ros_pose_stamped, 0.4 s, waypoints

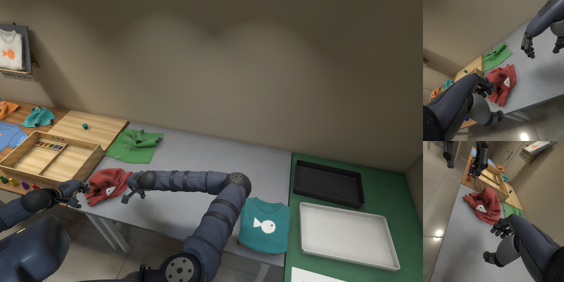R 542 -87 113, 8 6 -100, 83 55 10, 47, tips 15 16 125, 21 77 125, 4 78 125, -13 78 122, -27 80 110. L 539 121 161, 8 -3 -100, -93 37 -9, 47, tips 15 -16 124, 21 -77 125, 4 -78 125, -13 -78 122, -27 -80 109. Base. Camera -97 -257 1020, 67 -17 -72, -27 -96 -2
right_pose: {position: {x: 0.5421, y: -0.0873, z: 0.1126}, orientation: {x: 0.471, y: 0.881, z: 0.043, w: 0.021}}
right_gripper: {position: 0.0469}
right_thumb: {thumb_x: 0.0153, thumb_y: 0.0159, thumb_z: 0.1245}
right_index: {index_x: 0.0211, index_y: 0.0774, index_z: 0.1250}
right_middle: {middle_x: 0.0038, middle_y: 0.0781, middle_z: 0.1252}
right_ring: {ring_x: -0.0129, ring_y: 0.0783, ring_z: 0.1218}
right_little: {little_x: -0.0274, little_y: 0.0797, little_z: 0.1096}
left_pose: {position: {x: 0.5388, y: 0.1209, z: 0.1611}, orientation: {x: -0.562, y: 0.826, z: -0.036, w: 0.025}}
left_gripper: {position: 0.0467}
left_thumb: {thumb_x: 0.0145, thumb_y: -0.0159, thumb_z: 0.1241}
left_index: {index_x: 0.0211, index_y: -0.0772, index_z: 0.1253}
left_middle: {middle_x: 0.0039, middle_y: -0.0780, middle_z: 0.1251}
left_ring: {ring_x: -0.0129, ring_y: -0.0779, ring_z: 0.1220}
left_little: {little_x: -0.0275, little_y: -0.0802, little_z: 0.1089}
base: {forward: 0.0000, left: 0.0000, turn_left: 0.000}

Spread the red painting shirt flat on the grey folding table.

right_pose: {position: {x: 0.5773, y: 0.0170, z: 0.0909}, orientation: {x: 0.523, y: 0.852, z: 0.022, w: 0.013}}
right_gripper: {position: 0.0464}
right_thumb: {thumb_x: 0.0154, thumb_y: 0.0156, thumb_z: 0.1245}
right_index: {index_x: 0.0211, index_y: 0.0776, index_z: 0.1250}
right_middle: {middle_x: 0.0038, middle_y: 0.0771, middle_z: 0.1252}
right_ring: {ring_x: -0.0129, ring_y: 0.0785, ring_z: 0.1218}
right_little: {little_x: -0.0273, little_y: 0.0796, little_z: 0.1096}
left_pose: {position: {x: 0.6241, y: 0.2208, z: 0.1331}, orientation: {x: -0.529, y: 0.848, z: -0.038, w: 0.021}}
left_gripper: {position: 0.0460}
left_thumb: {thumb_x: 0.0146, thumb_y: -0.0157, thumb_z: 0.1241}
left_index: {index_x: 0.0211, index_y: -0.0773, index_z: 0.1253}
left_middle: {middle_x: 0.0039, middle_y: -0.0782, middle_z: 0.1251}
left_ring: {ring_x: -0.0129, ring_y: -0.0781, ring_z: 0.1220}
left_little: {little_x: -0.0275, little_y: -0.0796, little_z: 0.1089}
base: {forward: 0.0001, left: 0.0000, turn_left: 0.000}
